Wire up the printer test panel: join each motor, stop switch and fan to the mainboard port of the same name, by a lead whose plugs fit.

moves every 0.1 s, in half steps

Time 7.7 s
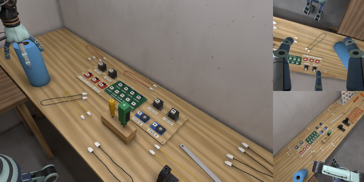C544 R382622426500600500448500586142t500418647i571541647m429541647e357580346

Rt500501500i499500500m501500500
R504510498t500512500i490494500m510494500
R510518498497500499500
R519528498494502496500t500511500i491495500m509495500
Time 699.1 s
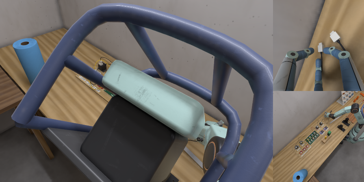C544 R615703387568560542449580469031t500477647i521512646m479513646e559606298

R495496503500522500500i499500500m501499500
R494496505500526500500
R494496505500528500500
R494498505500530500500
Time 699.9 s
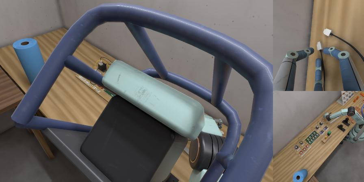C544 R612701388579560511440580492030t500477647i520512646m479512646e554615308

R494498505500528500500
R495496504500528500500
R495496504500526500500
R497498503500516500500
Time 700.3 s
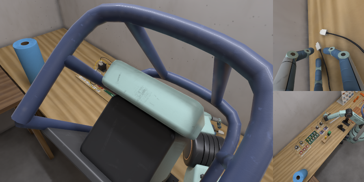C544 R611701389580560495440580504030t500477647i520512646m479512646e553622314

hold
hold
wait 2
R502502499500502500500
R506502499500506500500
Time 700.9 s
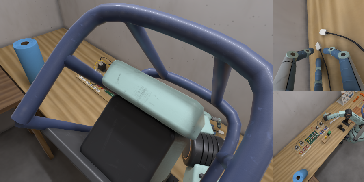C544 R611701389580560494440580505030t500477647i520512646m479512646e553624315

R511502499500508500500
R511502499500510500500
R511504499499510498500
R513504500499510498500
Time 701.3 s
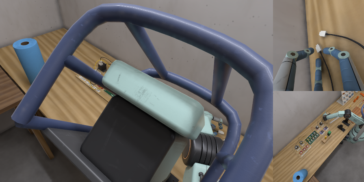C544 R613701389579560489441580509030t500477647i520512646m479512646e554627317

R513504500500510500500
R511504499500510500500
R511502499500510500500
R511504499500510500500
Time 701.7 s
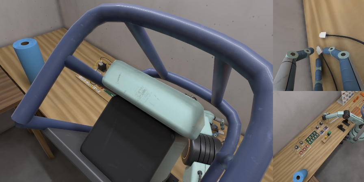C544 R616702388578560483442580513030t500477647i520512646m479512646e555632319

R511502499499510498500
R511504499499510498500
R511504499500510500500
R513504499500510500500
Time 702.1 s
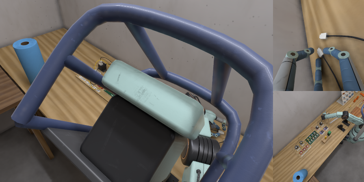C544 R618703388577559476443580517030t500477647i520512646m479512646e556638322

R513502500500510500500
R509504500
R504506500500502500500
R500506500
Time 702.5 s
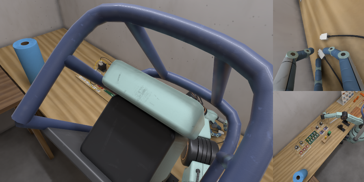C544 R620703388576560473444580520029t500477647i520511646m480511646e557642323

R500498500
R500498500m501501501
Ri501501501
hold
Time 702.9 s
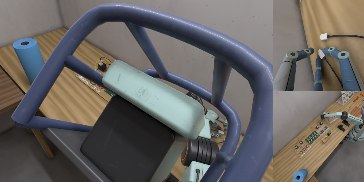C544 R620703388576559473444580520029t500477647i520511647m480511647e557642323

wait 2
R500502500t500505500i495498500m505497500
R500504500
R500506500t500505500i495497500m505497500
Rt500505500i495497500m506497500
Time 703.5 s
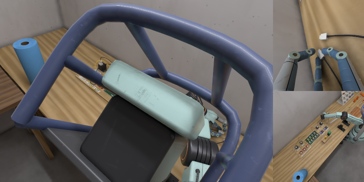C544 R620704388576559473444580520020t500482647i516509647m484508647e557642323

R502506499t500505500i499501500m501500499
R502506499t500505500m501501499
R502506499t500505500
R500508500t500505500
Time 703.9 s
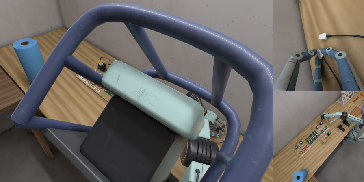C544 R620704388576559473444580520015t500488647i516506646m484507647e557642323

R500508500t500505500
R500510500t500505500
R503510501t500505500
R503510501t500503498i494501498m507500498
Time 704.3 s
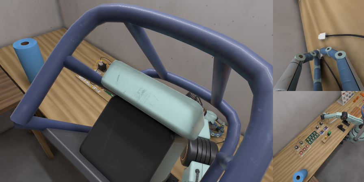C544 R620705388576559473444580520010t500493647i516504646m484505646e557642323

R502510499t500508494i486497494m514496494
Rt500514490i478493488m521492488
Rt500515490m522493488
Rt500513492
Ri480494489
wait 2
R501502502
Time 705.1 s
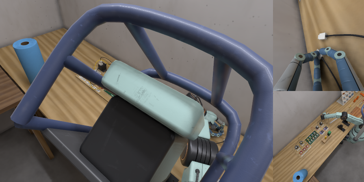C544 R620705388576559473444581520006t500495645i514503645m485503645e557643323

R501494502
R500486500
R500480500t500509495i479493488m522493488
R500486500
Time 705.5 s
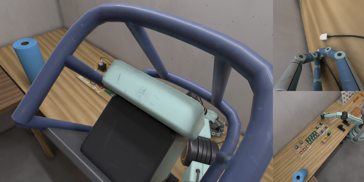C544 R620703388576559473444580520005t500498643i514504645m486504645e557641323

hold
Rt500508495i478493487m523493486
hold
R500496500
R496480500504502500500
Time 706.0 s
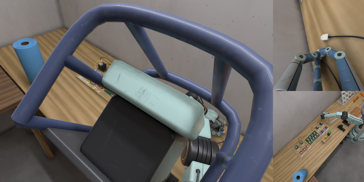C544 R620702388576559473444580520005t500498643i514504645m486504645e557641323

R492458502512502501500
R488442503521504503500t500507496
R486434502529506506500
R485432505535506508500
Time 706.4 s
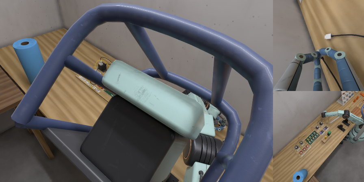C544 R618691389573565480443575533005t500498644i514504645m486504645e556630318

R485434505535506508500
R485436505535506508500i477494487m524493486
R485438507535508508500
R485438507535508508500
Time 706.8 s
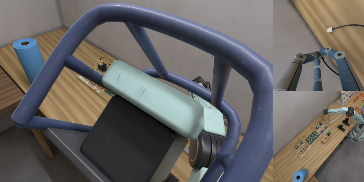C544 R614677390569572494441560554005t500498644i514504645m486504645e555617310

R485440505535508508500t500506497i477493486
R485440505534508511500
R486440504534508511500m524494485
R488442503533510509500i476494486
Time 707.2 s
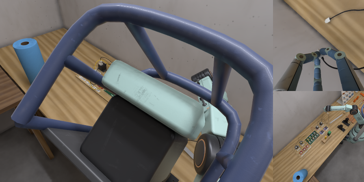C544 R611664392563577510441540571005t500498644i514504645m486504645e554607301

R487440501534510511500
R488440499534510511500t500505497m524494486
R490440498534510511500i477494486
R490442498532510512500
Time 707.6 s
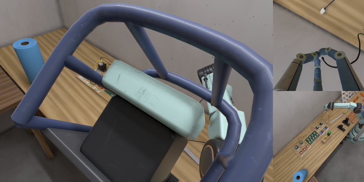C544 R608651392559577524445516582005t500498644i514504645m486504645e554599292

R489440496533510513500
R489440496533510513500i476494486m524494485
R491440495532510512500
R494454496525508511500t500504498
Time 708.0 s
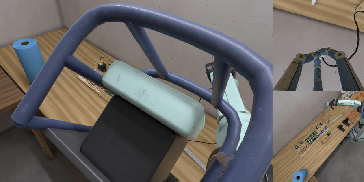C544 R606638392554575539452490587005t500498644i514504645m486504645e553593283

R495470498517504508500
R497486499508502503500i476495486
Rm525494485
hold
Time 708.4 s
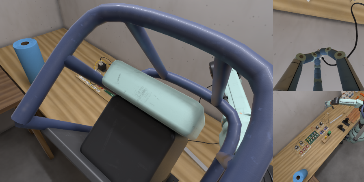C544 R605634392552573543454481587005t500498644i514504645m486504645e552591280

hold
Ri475495485
hold
hold
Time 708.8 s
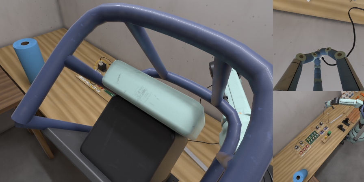C544 R605634392552574543454482587005t500498644i514504645m486504645e552591280

B494501500
B482502499
B469504499
R493494494 B457506498
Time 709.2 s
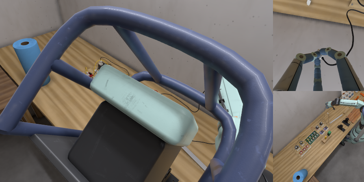C544 R601634388552574543454482587005t500498644i514504645m486504645e547591276

B448508498
B441508497
Rm526494484 B439508497
B440508497
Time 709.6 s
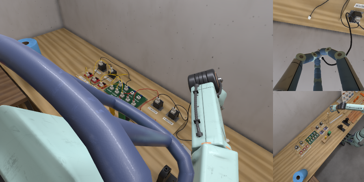C544 R582634371553574542455482587005t500498644i514504645m486504645e528591260

B444508498
Rt500503498 B450507498
B459506498
Ri475494484 B472504499
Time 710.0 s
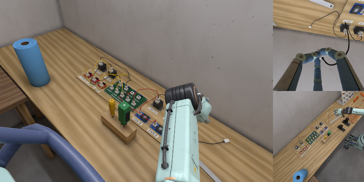C544 R565633357553573542456482588005t500497644i514504645m486504645e511591246

B485502500
hold
B501502500
B501505500
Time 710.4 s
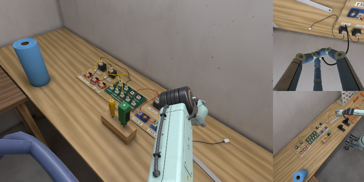C544 R563634355553574542456482588005t500497644i514504645m486504645e508591244

B500509500
B499512500
B499514500
B499516499
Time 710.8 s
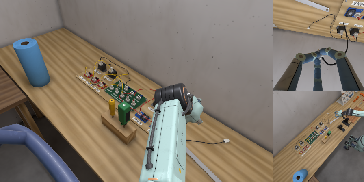C544 R559634358553574542456482588005t500497644i514504645m486504645e504591247

Ri474495484 B500519499
B500522500
Rt500503499 B500524500
B500526500
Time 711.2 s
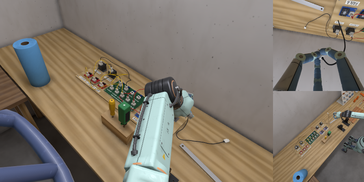C544 R553634364553574542456482588005t500497644i514504645m486504645e498591253

B500529500
B500530500
R498500501 B500532500
B500534500
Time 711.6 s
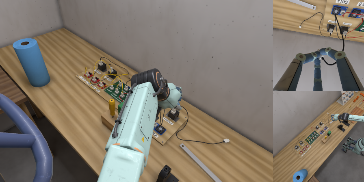C544 R543634373553574542456482588005t500497644i514504645m486504645e489591262

B500536500
B500537499
B500537499
B500538500
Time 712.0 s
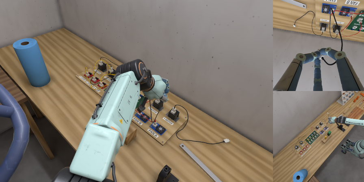C544 R532634384553574542456482588005t500497644i514504645m486504645e477591273

B500539500
B500540500
B500539500
B500540500
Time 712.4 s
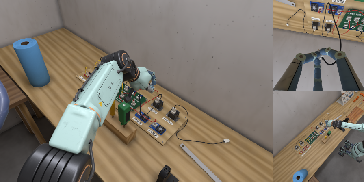C544 R520634396553574542456482588005t500497644i514504645m486504645e465591285

B500540500
B500540500
B500539499
B500539499
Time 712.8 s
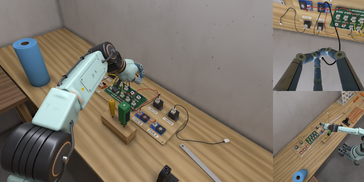C544 R507634408553574542456482588005t500497644i514504645m486504645e453591297

B500537500
B500536500
B500535500
B500533500
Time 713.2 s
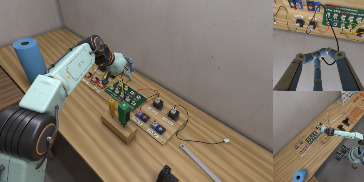C544 R496634419553574542456482588005t500497644i514504645m486504645e441591308

B500531500
B500530500
B500529500
Ri474494484 B500526500
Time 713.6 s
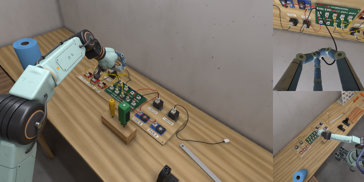C544 R487634428553574542456482588005t500497644i514504645m486504645e432591318

B500523499
B500521499
Rm526494483 B500519500
B500517500
